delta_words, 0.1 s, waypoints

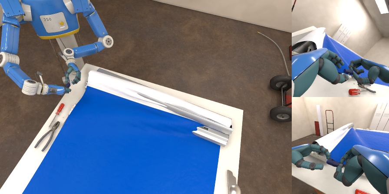R -481 1060 700, 19 79 58, 95 1 -31, 2, tips 18 34 106, 18 57 108, 6 44 67. L -466 1048 754, -26 19 -95, -96 0 26, 31, tips 15 -24 125, 24 -70 125, 6 -70 125. Base. Camera 1161, 3 85 52, 100 -4 0

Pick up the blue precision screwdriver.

R near 1 close 2t500501499i501496498m500500500 L left 6 near 18 ccw 1 open 1t500501499i500500500m500500500 B500499500
